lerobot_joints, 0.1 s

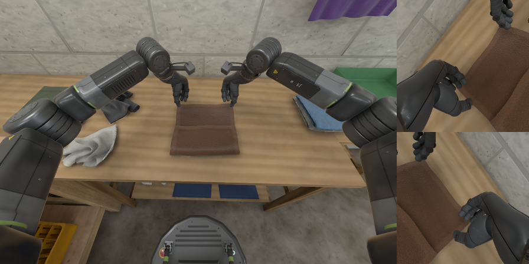R joints 89 34 -76 84 -107 73 -151, 597 -125 862, -20 0 -98, 91 37 -19, 30, tips 15 24 124, 21 69 126, 4 69 125, -12 70 122, -27 72 110. L joints 86 25 -70 81 66 -78 31, 598 70 861, -20 0 -98, -91 38 19, 30, tips 15 -24 124, 21 -69 126, 4 -70 125, -13 -70 121, -28 -72 109. Torso joints 197. Base. Head 0 46. Camera 145 0 1271, 59 0 -81, 0 -100 0
{"right_j1.pos": 89.2, "right_j2.pos": 33.7, "right_j3.pos": -75.6, "right_j4.pos": 83.9, "right_j5.pos": -107.1, "right_j6.pos": 73.5, "right_j7.pos": -151.0, "right_grip.pos": 32, "right_thumb_x.pos": 14.9, "right_thumb_y.pos": 24.1, "right_thumb_z.pos": 124.3, "right_index_x.pos": 21.1, "right_index_y.pos": 69.5, "right_index_z.pos": 125.6, "right_middle_x.pos": 4.0, "right_middle_y.pos": 69.2, "right_middle_z.pos": 125.4, "right_ring_x.pos": -12.5, "right_ring_y.pos": 69.9, "right_ring_z.pos": 121.7, "right_little_x.pos": -27.4, "right_little_y.pos": 72.3, "right_little_z.pos": 109.6, "left_j1.pos": 85.5, "left_j2.pos": 25.3, "left_j3.pos": -69.6, "left_j4.pos": 81.1, "left_j5.pos": 66.4, "left_j6.pos": -77.9, "left_j7.pos": 31.2, "left_grip.pos": 32, "left_thumb_x.pos": 14.8, "left_thumb_y.pos": -24.2, "left_thumb_z.pos": 124.2, "left_index_x.pos": 21.2, "left_index_y.pos": -69.4, "left_index_z.pos": 125.5, "left_middle_x.pos": 4.2, "left_middle_y.pos": -69.5, "left_middle_z.pos": 125.1, "left_ring_x.pos": -12.6, "left_ring_y.pos": -70.0, "left_ring_z.pos": 121.3, "left_little_x.pos": -28.0, "left_little_y.pos": -71.7, "left_little_z.pos": 109.3, "t1.pos": 197.4, "forward.pos": 0.0, "left.pos": 0.0, "turn_left.pos": 0.0, "pan.pos": 0.0, "tilt.pos": 45.8}

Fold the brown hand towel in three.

{"right_j1.pos": 89.2, "right_j2.pos": 33.9, "right_j3.pos": -75.6, "right_j4.pos": 84.7, "right_j5.pos": -108.8, "right_j6.pos": 72.2, "right_j7.pos": -150.5, "right_grip.pos": 32, "right_thumb_x.pos": 14.8, "right_thumb_y.pos": 23.8, "right_thumb_z.pos": 124.8, "right_index_x.pos": 20.8, "right_index_y.pos": 70.2, "right_index_z.pos": 125.6, "right_middle_x.pos": 3.9, "right_middle_y.pos": 69.3, "right_middle_z.pos": 125.4, "right_ring_x.pos": -12.4, "right_ring_y.pos": 69.5, "right_ring_z.pos": 122.0, "right_little_x.pos": -27.3, "right_little_y.pos": 72.3, "right_little_z.pos": 109.6, "left_j1.pos": 85.5, "left_j2.pos": 25.2, "left_j3.pos": -69.6, "left_j4.pos": 81.2, "left_j5.pos": 65.2, "left_j6.pos": -76.9, "left_j7.pos": 31.3, "left_grip.pos": 31, "left_thumb_x.pos": 15.0, "left_thumb_y.pos": -23.7, "left_thumb_z.pos": 124.5, "left_index_x.pos": 21.2, "left_index_y.pos": -70.2, "left_index_z.pos": 124.8, "left_middle_x.pos": 3.9, "left_middle_y.pos": -70.6, "left_middle_z.pos": 124.9, "left_ring_x.pos": -12.6, "left_ring_y.pos": -69.9, "left_ring_z.pos": 121.2, "left_little_x.pos": -28.0, "left_little_y.pos": -72.0, "left_little_z.pos": 109.4, "t1.pos": 197.4, "forward.pos": 0.0, "left.pos": -0.1, "turn_left.pos": 0.0, "pan.pos": -0.1, "tilt.pos": 45.7}
